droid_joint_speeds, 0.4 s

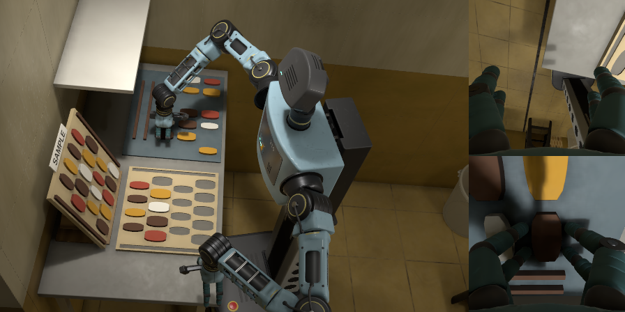R joints 55 76 -95 97 75 -54 -51, 373 -414 25, 0 0 -100, 22 98 0, 43, tips 19 -30 130, 19 30 131, -19 30 131, -19 -30 131. L joints 35 80 -55 136 -110 83 -35, 322 271 171, 0 0 -100, 0 -100 0, 112, tips 19 66 131, 19 -66 131, -19 -66 131, -19 66 131. Torso joints 799. Base. Camera 524 830 1628, -20 -55 -81, -97 20 11

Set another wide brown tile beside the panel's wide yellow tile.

[0.00, 0.00, 0.00, 0.00, 0.00, 0.00, 0.00, 0.82, 0.000, 0.012, 0.000, 0.000, -0.021, 0.000, 0.000, -0.008, 0.002, 0.000, 0.016, 0.000, 0.00, 0.00, 0.00, 0.00, 0.00, 0.00, 0.00, 0.00, 0.000, 0.000, 0.000, 0.000, 0.000, 0.000, 0.000, 0.000, 0.000, 0.000, 0.000, 0.000, 0.000, 0.000, 0.000, 0.000]
